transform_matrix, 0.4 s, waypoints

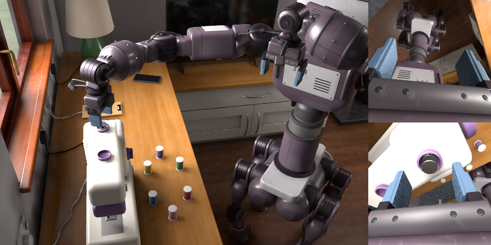R 736 -508 1091, 0 0 -100, -95 -31 0, 65. L 459 -23 1291, 0 0 -100, 0 -100 0, 94. Camera 1428 268 1862, -66 -43 -62, -56 83 2
right matrix: 0.310 -0.951 -0.004 0.736 -0.951 -0.310 0.005 -0.508 -0.006 0.003 -1.000 1.091; gripper: 0.065
left matrix: 1.000 0.001 0.000 0.459 0.001 -1.000 0.000 -0.023 0.000 0.000 -1.000 1.291; gripper: 0.094

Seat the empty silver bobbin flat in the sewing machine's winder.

right matrix: 0.310 -0.951 -0.005 0.727 -0.951 -0.310 0.005 -0.478 -0.006 0.003 -1.000 1.160; gripper: 0.094
left matrix: 1.000 0.000 0.000 0.459 0.000 -1.000 0.000 -0.023 0.000 0.000 -1.000 1.290
